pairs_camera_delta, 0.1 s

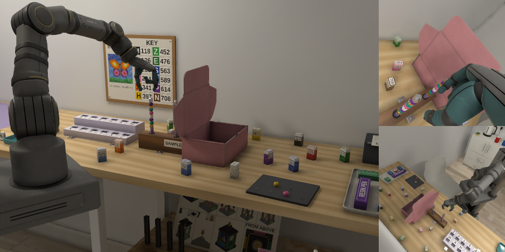R -144 -131 1427, 1 93 37, 100 0 -5, 22, tips 13 15 104, 13 63 105, 6 36 62. Base. Camera 498, -1 -96 -28

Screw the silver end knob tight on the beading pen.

position x=-19 y=-7 z=-40 rotation rx=+8.3 ry=+0.0 rz=-0.1 grip=-1 thumb thumb_x=+0 thumb_y=+0 thumb_z=+0 index index_x=+0 index_y=+0 index_z=+0 middle middle_x=+0 middle_y=+0 middle_z=+0 | base forward=+0 left=+0 turn_left=+0.0
